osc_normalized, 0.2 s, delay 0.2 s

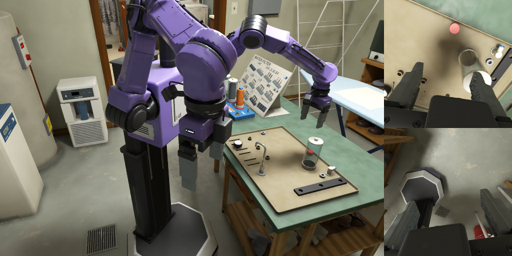R 419 -384 416, 0 0 -100, 0 -100 0, 94. L 532 356 198, -1 1 -100, 87 -49 -1, 72. Base. Camera 606 -720 736, -46 72 -51, 85 53 -1

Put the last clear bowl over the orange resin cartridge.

[0.000, 0.000, 0.000, 0.000, 0.000, 0.000, -1.00, 0.052, -0.080, -0.007, -0.004, 0.001, 0.056, -0.54, 0.000, 0.000, 0.000]
